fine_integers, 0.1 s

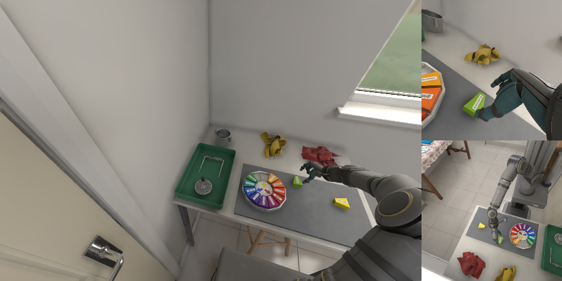R 557 -103 74, -2 34 -94, 100 6 0, 39, tips 13 4 105, 12 74 105, 5 37 62. Base. Camera 19 182 704, 70 21 -69, 29 -96 0
55653,-10275,7404,-19651,-20915,-3469,3937,1277,357,10467,1237,7443,10548,525,3666,6185,0,0,0

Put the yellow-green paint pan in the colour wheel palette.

55605,-9425,5181,-19696,-20774,-3541,3804,1277,257,10467,1337,7443,10548,525,3666,6285,0,12,2
